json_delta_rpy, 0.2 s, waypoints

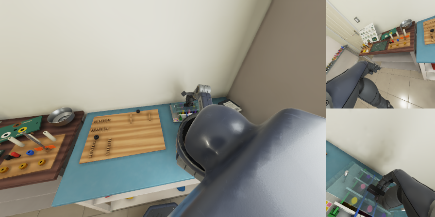R 341 -712 92, 2 1 -100, 70 -71 1, 12, tips 15 33 125, 23 60 126, 6 60 125, -10 43 56, -22 42 51. L 354 393 374, 0 0 -100, -100 0 0, 96, tips 15 12 123, 21 -106 124, 4 -106 125, -13 -107 122, -28 -104 102. Base. Head -52 44. Camera 83 -66 693, 44 -57 -70, -79 -62 0

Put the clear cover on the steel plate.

{"right": {"position": {"x": -0.1, "y": 0.2, "z": 0.5}, "grip": 0.16, "thumb": {"thumb_x": 0.0, "thumb_y": -2.0, "thumb_z": 0.0}, "index": {"index_x": -1.0, "index_y": 3.0, "index_z": 0.0}, "middle": {"middle_x": 0.0, "middle_y": 3.0, "middle_z": 0.0}, "ring": {"ring_x": -0.3, "ring_y": -0.5, "ring_z": -0.5}, "little": {"little_x": 0.4, "little_y": 0.0, "little_z": 0.0}}, "left": {"position": {"x": -0.2, "y": 0.3, "z": 0.0}, "rotation": {"roll": 0.0, "pitch": -0.1, "yaw": 0.0}}, "base": {"forward": -0.1, "left": 0.1, "turn_left": 0.0}}
